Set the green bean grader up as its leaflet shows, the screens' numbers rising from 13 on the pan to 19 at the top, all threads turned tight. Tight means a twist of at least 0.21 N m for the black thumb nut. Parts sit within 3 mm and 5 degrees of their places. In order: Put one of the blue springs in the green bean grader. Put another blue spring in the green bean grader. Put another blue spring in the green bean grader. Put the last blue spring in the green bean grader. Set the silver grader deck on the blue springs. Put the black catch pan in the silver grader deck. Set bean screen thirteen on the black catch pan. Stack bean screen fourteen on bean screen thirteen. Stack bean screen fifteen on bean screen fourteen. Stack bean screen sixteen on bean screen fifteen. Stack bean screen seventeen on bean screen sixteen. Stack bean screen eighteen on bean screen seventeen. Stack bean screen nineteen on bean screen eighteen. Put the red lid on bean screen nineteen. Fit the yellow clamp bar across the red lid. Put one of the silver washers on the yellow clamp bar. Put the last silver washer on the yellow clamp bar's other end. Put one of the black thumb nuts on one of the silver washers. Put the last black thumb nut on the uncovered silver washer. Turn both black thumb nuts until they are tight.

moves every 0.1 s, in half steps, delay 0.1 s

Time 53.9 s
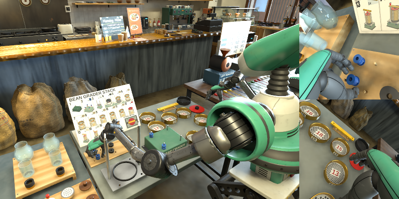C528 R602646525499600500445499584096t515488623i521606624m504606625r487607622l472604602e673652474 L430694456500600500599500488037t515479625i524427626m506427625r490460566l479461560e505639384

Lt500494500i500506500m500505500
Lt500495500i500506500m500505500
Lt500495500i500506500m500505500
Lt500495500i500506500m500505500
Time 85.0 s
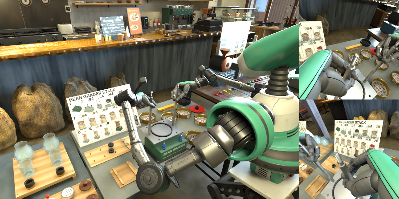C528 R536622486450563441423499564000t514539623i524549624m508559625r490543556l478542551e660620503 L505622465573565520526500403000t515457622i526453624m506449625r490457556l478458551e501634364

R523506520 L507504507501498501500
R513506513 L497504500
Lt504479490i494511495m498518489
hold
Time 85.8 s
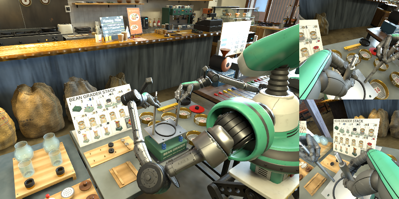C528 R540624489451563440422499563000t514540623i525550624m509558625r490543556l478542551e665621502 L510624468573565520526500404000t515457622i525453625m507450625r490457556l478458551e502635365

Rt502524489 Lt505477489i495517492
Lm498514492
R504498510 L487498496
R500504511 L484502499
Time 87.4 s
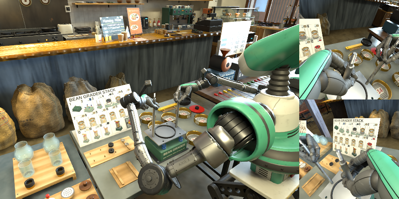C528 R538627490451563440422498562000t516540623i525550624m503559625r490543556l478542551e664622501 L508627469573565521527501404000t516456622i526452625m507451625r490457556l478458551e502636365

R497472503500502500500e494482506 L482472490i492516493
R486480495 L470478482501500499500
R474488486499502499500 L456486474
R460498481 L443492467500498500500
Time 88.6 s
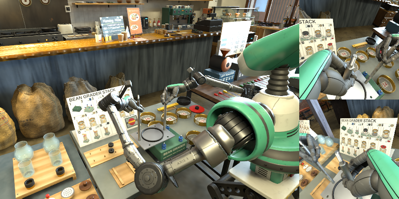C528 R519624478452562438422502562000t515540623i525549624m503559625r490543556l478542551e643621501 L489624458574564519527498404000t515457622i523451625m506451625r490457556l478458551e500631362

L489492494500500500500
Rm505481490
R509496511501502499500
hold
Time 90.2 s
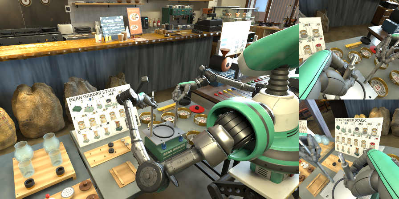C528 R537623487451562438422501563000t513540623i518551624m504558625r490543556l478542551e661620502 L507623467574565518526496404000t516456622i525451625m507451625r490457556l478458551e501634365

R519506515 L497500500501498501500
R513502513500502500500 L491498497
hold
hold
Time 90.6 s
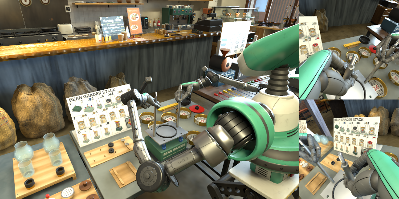C528 R540625488451562438422501563000t513540623i518551624m504558625r490543556l478542551e665620502 L510625468574565517526496403000t516456622i525451625m507451625r490457556l478458551e501634365

hold
R507502510 L487500496503498500500
R507508510500502497500 L486506495
R507512510i502485493 L486510495
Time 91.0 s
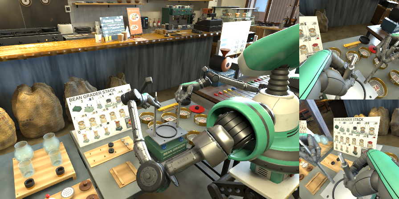C528 R540625488451562438422501563000t513540623i518551624m504558625r490543556l478542551e665620502 L510625468574565517526497403000t516456622i525451625m507451625r490457556l478458551e502635365

R507510510501502499500 L489508494
L489502494
R509498511i500487494
hold
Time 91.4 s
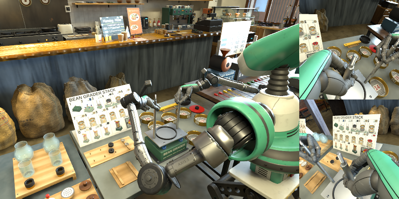C528 R540628488452562438422502563000t514540623i520550624m504559625r490543556l478542551e665621501 L510628468574565518526497403000t516456622i525451625m507451625r490457556l478458551e502636364

hold
R510502510i498489495m501485492 L490500496
R510508510 L490506496
R507510510 L490510496
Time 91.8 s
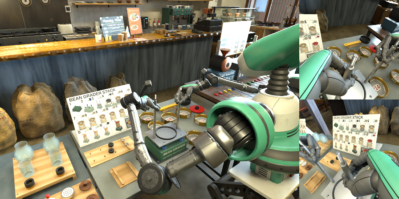C528 R540628488452562438422502563000t515540623i523550624m506559625r490543556l478542551e665622501 L510629468574565518526497403000t516456622i525451625m507451625r490457556l478458551e503636364

R507508510t503518492i497492497m498487494 L489508497t502481492i495512495m498511494
R507504510t500506498i499497499m499496498 Lt501493497i498504498m499504498
Rt499500500i500500499m499500500 L491498497t500501500i499500500m500499500
Rt499499500i500500499m500501500 Li499500500
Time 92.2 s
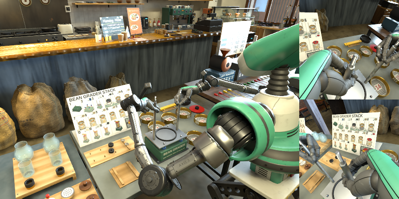C528 R540631488452562438422502563000t516540623i523551625m507559625r490543556l478542551e666622501 L510631468574565518526497403000t517457623i526450626m508451625r490457556l478458551e503637364

Rt499498499i500501499m499501499 Lt499501500i499500500m500498500
Rt499498499m500501499 Lt499502499i500498500m500498499
Rt500495500i500505500m500504499r500499501l500499501 Lt499506500i499495499m499494499r500501501l500501501
Rt499488501i499514500m499511499r500500503 L494498497500498500500t499515501i499486499m500485499r500501502l501503503
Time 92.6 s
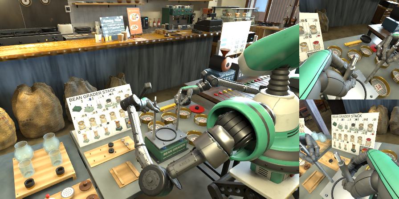C528 R540631489452562439422502563007t516536623i525555625m507562626r490543556l478542551e666622501 L509631468574565518526497404000t516460623i526448626m507448626r490457556l478458551e503637363

Rt500486501i499518500r500499504l500499504 Lt499523501i499479497m500481498r500502506l500501503
Rt500491501i499513500m499505500r500499503l501497505 Lt499516501i499484499m498483499r500501504l501501505
Ri500504500m500499500r500497504l501498506 Lt500506500i499493500m499494500r501502504l501501504
Ri500499500r500498504 Lt500497500m499501501r500502503l501500502
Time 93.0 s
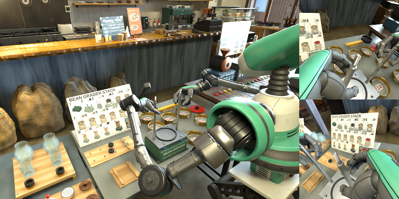C528 R541631490451562439423502563034t515523624i524572625m506572625r490542560l478540554e666622501 L508631468574565519527497404036t515480624i524430624m507429624r490459561l478460554e503637363

Rl500501503 Li500501501r500501503l500500502
Ri500499501m500500501r500500502l500500502 Ll500500502
Rr500500502
Lr500499502
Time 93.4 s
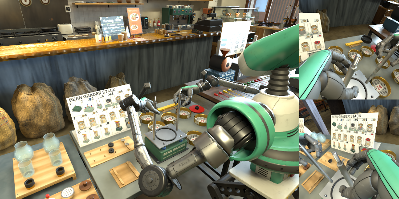C528 R541631490451562439423502563033t515523624i524571625m506571625r490540564l478539559e666622501 L508631468574565519527497404033t515477624i524429625m506429625r490461564l478461558e503637363

R503498503 L497500500l501500501
R511498514 L482498496
R523500528 L465498490
R532500539 L452498486
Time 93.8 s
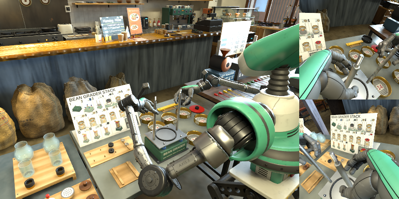C528 R542631492451562439423502563033t515523624i524571626m506571626r490540565l478539560e667622501 L506631467574565519527497404033t515477624i524429626m506429625r490460566l479461559e503636363

R536500543 L446500486t500502501i500498500m500498501
R530504544501500499500 L450502488500500503500
R522512544504502496500 L456506491499502507500m500498500
R515526556510506490500 L463516492496504516500
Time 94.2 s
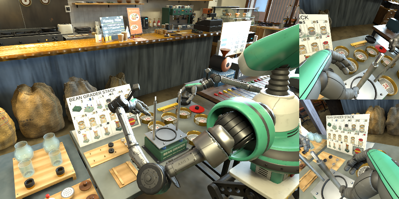C528 R549631501452563439423502564033t515523624i524571626m506571626r490540565l478539560e673621500 L496631465573566519527498404036t515479625i524428626m506428626r490460566l479461559e502635364

R511542569517510486500 L469530495493504524500
R509552579520514483500e492490506 L470540496493504533500
R509556585520514480500e487490507 L470544496492506537500
R511554589520514480500 L465546493491506538500
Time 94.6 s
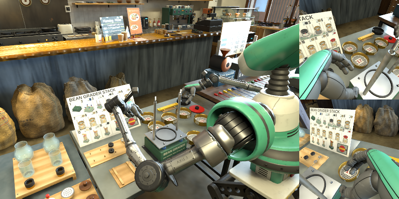C528 R551641516455574451428502570033t515523624i524571626m506571626r490540565l478539560e672620500 L488638463560579514524498403037t515479625i524427626m506427625r490460566l479461559e500632364

R514556589520514480500 L460548495491506538500
R514554592520514477500 L459548493493506538500
R512554590520514477500 L460548492493506538500
R511550586518514479500 L462546493493504538500
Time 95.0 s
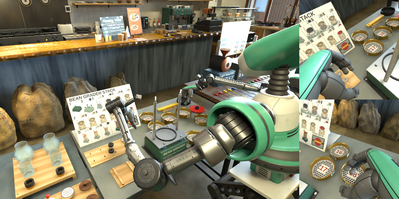C528 R554653536463586465436503576033t515523624i524571626m506571626r490540565l478539560e668619502 L479649462537593506520499402037t515479625i524427626m506427625r490460566l479461559e499630363

R509548579517514480500 L463544495495504540500
R506536559513512484500 L466544495495506537500
R503522537508508491500 L470542493495506534500
R503510520 L474532495496504527500
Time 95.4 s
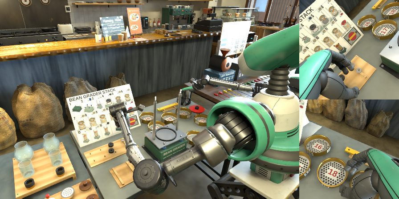C528 R556662551472593477443503582033t515523624i524571626m506571626r490540565l478539560e660619503 L470659461512599501516499401037t515479625i524427626m506427625r490460566l479461559e499630361

R502504510501502499500 L482520496499502518500
R500502503 L491512497
L496506499499500504500
hold
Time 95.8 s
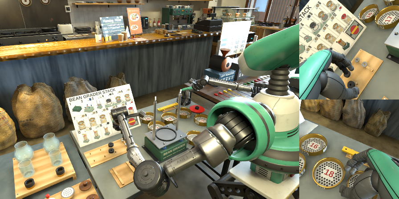C528 R556663553472594478444503583033t515523624i524571626m506571626r490540565l478539560e659619503 L467663460501600500515500401037t515479625i524427626m506427625r490460566l479461559e499630360

hold
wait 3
R503498500 B500499501
R506498500500502500500 B500498503
R508500500 B500497505
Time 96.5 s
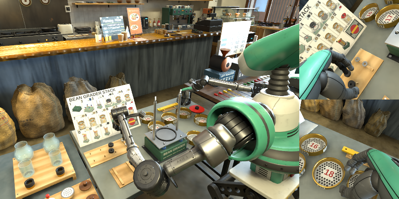C528 R556663553472594478444503583033t515523624i524571626m506571626r490540565l478539560e659619503 L466663460500600499515499401037t515479625i524427626m506427625r490460566l479461559e499630360

R511500500500504500500 B501496507
R511500500500504500500 B501494509
R514500500500504500500 B501493511
R517500500500506500500 B501492513
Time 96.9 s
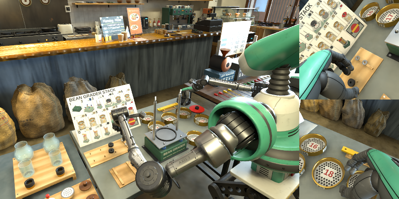C528 R556663553472594478444503583033t515523624i524571626m506571626r490540565l478539560e660619505 L467663458500600500517500401037t515479625i524427626m506427625r490460566l479461559e501630359

R521498498500506500500 B502491515
R521498498500506500500 B501489517
R525500500500508500500 B501488519
R528500500500508500500e527492501 B502488520
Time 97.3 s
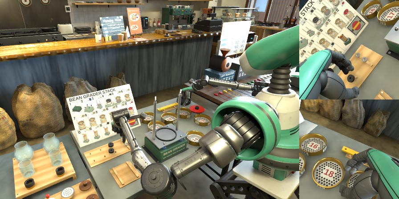C528 R556663553472594478444503583033t515523624i524571626m506571626r490540565l478539560e662619509 L467663454500600500521500402037t515479625i524427626m506427625r490460566l479461559e506630356

R528498500500508500500 B503487521
R525500500500508500500 B502486522
R528498500500510500500 L500500500 B502486523
R533498498500510500500 B502486524
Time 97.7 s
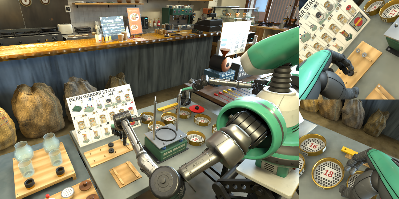C528 R556663553472594479444502583033t515523624i524571626m506571626r490540565l478539560e665618516 L467663449500600499527499404037t515479625i524427626m506427625r490460566l479461559e512630354

R534498497500510500500 B502485525
R533500498499510499500 B502484525
R534500500499510499500 B503484525
R531500500500510500500 B503484525
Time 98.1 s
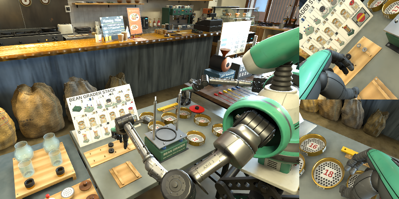C528 R556663553472594479445502583033t515523624i524571626m506571626r490540565l478539560e667617523 L469663442500600500534500406037t515479625i524427626m506427625r490460566l479461559e520630351

R531500500500510500500 B502485525
R531500497500508500500 B502485524
R531498497500508500500 B502485524
R530498498500508500500 B502485523
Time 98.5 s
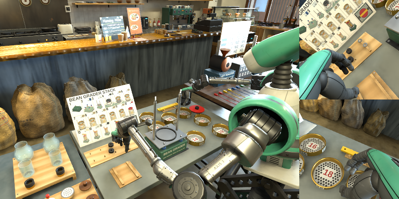C528 R556663553472594479444502583033t515523624i524571626m506571626r490540565l478539560e669616530 L470663436500600500541499409037t515479625i524427626m506427625r490460566l479461559e528630348

R528500500499510499500 B502486522
R527500498499508499500 B502487521
R525500500500508500500 B502488520
R524500498500508500500 B502489519
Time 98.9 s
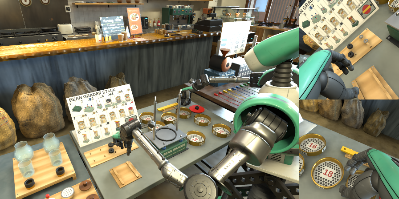C528 R557663553472594478444503583033t515523624i524571626m506571626r490540565l478539560e670614537 L472663431500600499546499411037t515479625i524427626m506427625r490460566l479461559e536630347

R521500498500506500500 B502490517
R520500500500506500500 B501491515
R517498500 B501491513
R514498500500504500500 B501492512
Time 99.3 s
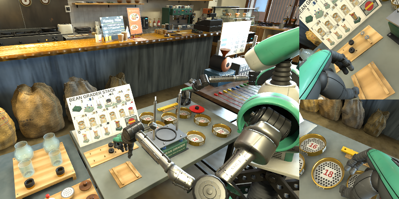C528 R556663553472594478444502583033t515523624i524571626m506571626r490540565l478539560e670613542 L473663427500600500550500414037t515479625i524427626m506427625r490460566l479461559e541630346

R511500500499504499500 B501494510
R508500500 B500496507
R506498497500502500500 B500497505
hold
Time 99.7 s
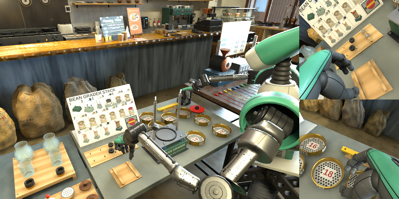C528 R556663553472594478444503583033t515523624i524571626m506571626r490540565l478539560e669612546 L475663425500600499553499415037t515479625i524427626m506427625r490460566l479461559e545630346

hold
hold
R500500500
hold
hold
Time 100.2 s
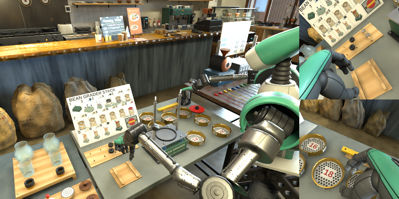C528 R556663553472593478444503583033t515523624i524571626m506571626r490540565l478539560e670612546 L475663424500600500554499416037t515479625i524427626m506427625r490460566l479461559e545630345

R504504518501502499500
R510510541503504497500
R516518566504506493500
R522522586506508491500
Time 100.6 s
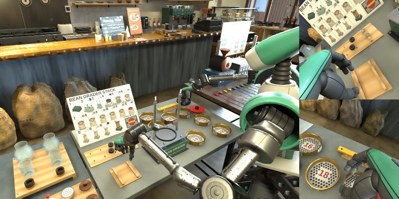C528 R558665558473594480446503584033t515523624i524571626m506571626r490540565l478539560e670612546 L475663424500600500554500416037t515479625i524427626m506427625r490460566l479461559e545630345

R524526599507508490500
R525528603506508489500
R525530603506508489500
R525530603507508487500
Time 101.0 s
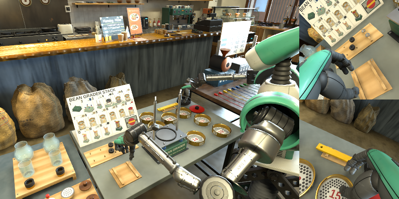C528 R563670579480597484451504587033t515523624i524571626m506571626r490540565l478539560e669612546 L475663424500600500554500416037t515479625i524427626m506427625r490460566l479461559e545630345

R525530603510508487500
R525528603508508486500e462508502
R524528604508506486500e451506502
R524526604510506484500
